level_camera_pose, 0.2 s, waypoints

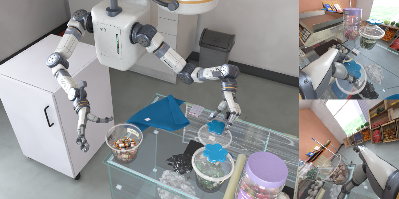R -175 831 787, 85 31 -42, -45 -1 -90, 96, tips 15 -36 106, 21 130 107, 4 131 108, -13 131 104, -30 123 86. L 282 840 850, -49 81 -31, -55 -1 84, 53, tips 15 1 126, 15 -90 128, 6 -44 74, -10 -40 65, -21 -39 59. Camera 910, 0 64 77, 100 -1 0
R456708447585531458455499410096t500500500i500500500m500500500r500500500l500500500 L571710462451581469445499584053t500500500i500500500m500500500r500500500l500500500

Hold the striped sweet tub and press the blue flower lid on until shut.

Ri500501500l500502498 L570712462451581469445499584033t500480502i500515500m500500498r500500498l500500499
